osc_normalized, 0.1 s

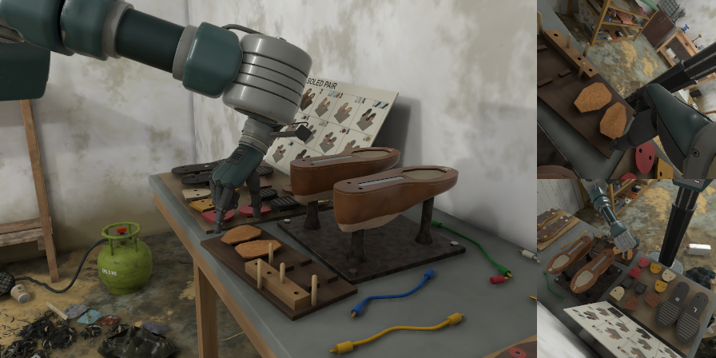R 393 -120 871, -2 0 -100, -95 -32 2, 61, tips 15 -5 125, 15 98 125, 6 44 74, -10 40 66, -21 39 60. Base. Camera 51 -860 1226, 46 83 -32, 87 -49 0

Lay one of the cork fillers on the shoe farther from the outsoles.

[0.000, -0.001, -0.037, 0.000, 0.000, 0.000, -0.27, 0.000, 0.000, 0.000, 0.000, 0.000, 0.000, 0.000, 0.000, 0.000, 0.000, 0.000, 0.000, 0.000, 0.000, 0.000, 0.000, 0.000, 0.000]
